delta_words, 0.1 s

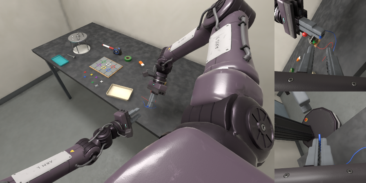R 70 598 420, -32 72 -61, -39 49 78, 3. L 2 585 362, 65 26 71, 20 85 -49, 22. Camera 737, 0 76 65, 100 0 0

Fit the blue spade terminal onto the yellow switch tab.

R right 22 down 6 away 22 tipaway 4 cw 7 tipright 1 close 3 L left 16 up 15 near 27 tipaway 0
